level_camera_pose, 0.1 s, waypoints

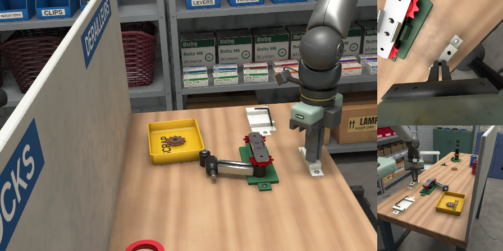R 223 500 820, 0 100 0, 73 0 69, 7. Camera 529, -3 46 89, 100 6 0
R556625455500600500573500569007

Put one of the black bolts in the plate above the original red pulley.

R556623455500600500573500568000
